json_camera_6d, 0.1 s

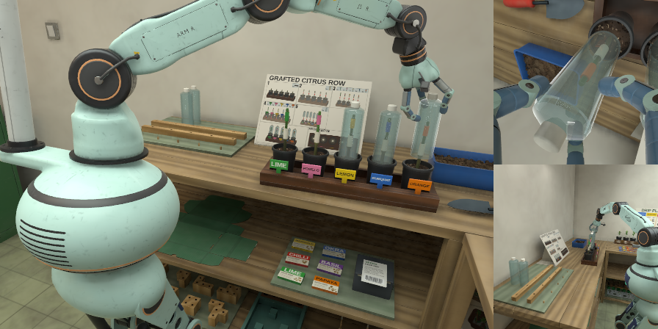R 487 -148 926, 46 76 46, -65 -6 75, 56, tips 0 -38 146, 29 16 146, -32 18 146. Base. Camera 474, 2 -92 -39
{"arm": {"position": [0.487, -0.148, 0.926], "rotation": [-0.599, 0.648, -0.470, -0.654, -0.057, 0.755], "gripper": 0.056, "thumb": [0.000, -0.038, 0.146], "index": [0.029, 0.016, 0.146], "middle": [-0.032, 0.018, 0.146]}, "base": [0.000, 0.000, 0.000]}

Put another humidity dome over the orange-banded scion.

{"arm": {"position": [0.488, -0.144, 0.929], "rotation": [-0.599, 0.648, -0.470, -0.654, -0.057, 0.755], "gripper": 0.040, "thumb": [0.000, -0.028, 0.144], "index": [0.028, 0.016, 0.146], "middle": [-0.024, 0.008, 0.143]}, "base": [0.000, 0.000, 0.000]}
